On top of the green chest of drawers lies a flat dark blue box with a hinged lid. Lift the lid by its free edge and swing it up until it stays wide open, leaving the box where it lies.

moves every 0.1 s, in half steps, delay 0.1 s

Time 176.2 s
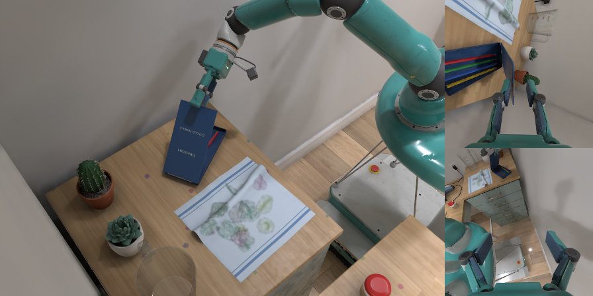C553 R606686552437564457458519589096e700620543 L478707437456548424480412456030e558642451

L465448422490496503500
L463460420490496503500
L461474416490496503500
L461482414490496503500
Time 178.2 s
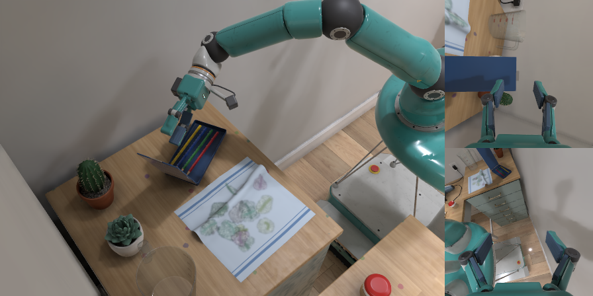C553 R606686552437564457458519589096e700620543 L468696406458534416486406469064e555646441

L536476540
L521486521
L510494507
hold
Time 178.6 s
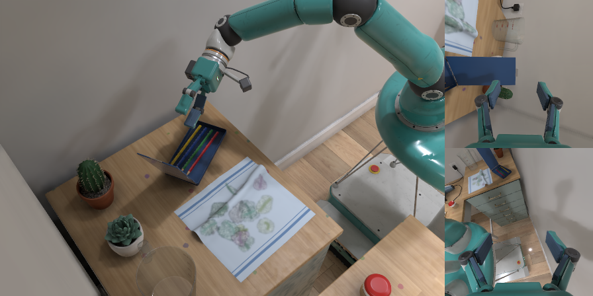C553 R606686552437564457458519589096e700620543 L475692414458534416486406469069e560640443

hold
hold
hold
hold
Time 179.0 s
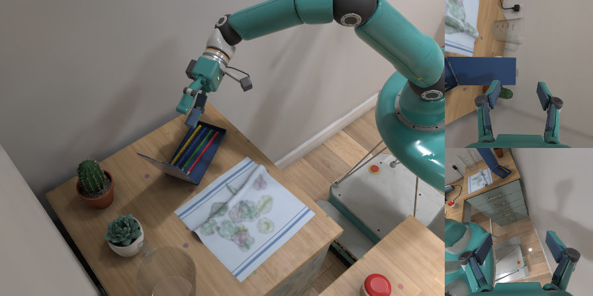C553 R606686552437564457458519589096e700620543 L475692414458534416486406469069e560640443

hold
hold
hold
hold
